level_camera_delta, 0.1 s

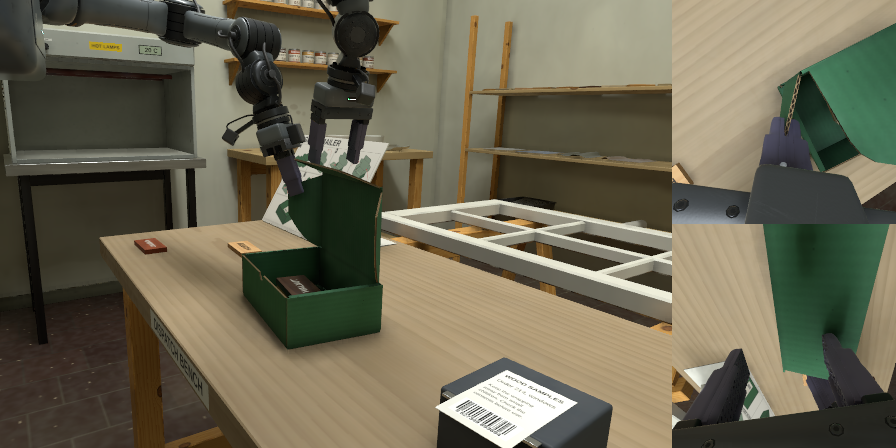R -1 76 896, -14 96 23, -86 0 -51, 68. L -74 145 957, 34 94 -7, -20 0 -98, 2. Camera 339, 0 22 98, 100 -2 0

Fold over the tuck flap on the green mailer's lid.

R493529493500500499460 L500501501499499500498
